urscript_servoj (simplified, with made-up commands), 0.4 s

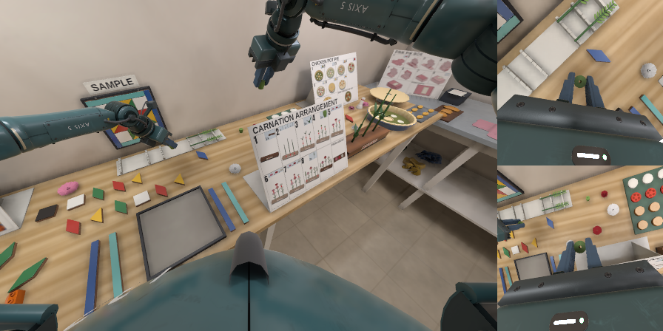R joints 113 17 -100 67 -79 68 20, 629 -36 354, 43 25 -87, 50 -87 0, 20. L joints 91 50 -107 76 -86 44 0, 628 306 119, 46 -21 -87, -42 -91 0, 21. Torso joints 454. Base. Head 0 46. Camera 110 1 534, 70 0 -72, 0 -100 0
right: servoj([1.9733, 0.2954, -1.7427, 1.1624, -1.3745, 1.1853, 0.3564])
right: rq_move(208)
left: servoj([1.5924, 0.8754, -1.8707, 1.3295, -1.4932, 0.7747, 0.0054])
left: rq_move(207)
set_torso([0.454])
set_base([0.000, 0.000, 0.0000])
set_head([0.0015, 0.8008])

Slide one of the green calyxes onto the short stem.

right: servoj([1.9728, 0.2968, -1.7426, 1.1628, -1.3743, 1.1850, 0.3556])
right: rq_move(228)
left: servoj([1.5929, 0.8747, -1.8710, 1.3299, -1.4940, 0.7750, 0.0068])
left: rq_move(230)
set_base([0.030, -0.066, -0.0201])
